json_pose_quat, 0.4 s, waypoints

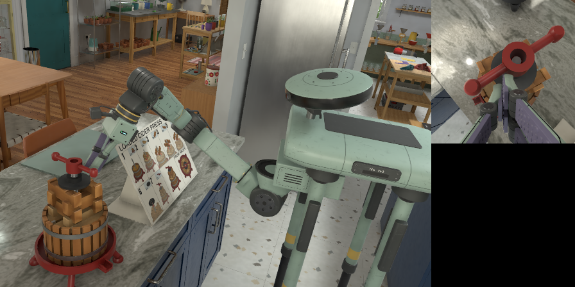R 682 336 321, 39 32 -86, 65 -76 1, 0. Base. Camera 249 1112 808, 15 -90 -41, -97 -22 13
{"arm": {"position": [0.682, 0.336, 0.321], "rotation": [0.088, -0.905, -0.334, -0.247], "gripper": 0.000}, "base": [0.000, 0.000, 0.000]}

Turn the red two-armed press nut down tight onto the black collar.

{"arm": {"position": [0.722, 0.406, 0.321], "rotation": [0.089, -0.905, -0.335, -0.245]}}
